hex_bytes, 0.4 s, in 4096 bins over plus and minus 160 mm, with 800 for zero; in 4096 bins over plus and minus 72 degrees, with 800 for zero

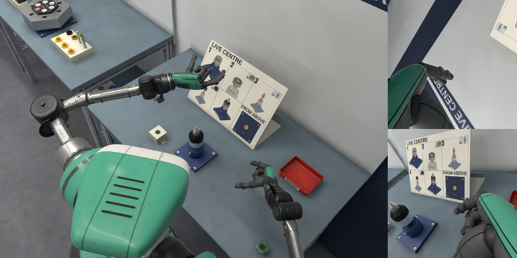R 172 969 573, -69 57 44, 54 1 84, 62, tips 15 -6 124, 15 99 125, 6 44 75, -10 40 66, -21 39 59. L 46 763 880, 60 -22 77, -80 -15 58, 96, tips 15 12 123, 24 -105 124, 6 -106 125, -10 -40 66, -21 -39 60. Base. Camera 1170, 0 78 62, 100 0 0

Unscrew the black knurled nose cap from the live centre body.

800800800800800800585800800800800800800800800800800800800800800800C7073D8A5763B4A763000800800800800800800800800800800800800800800800800800800
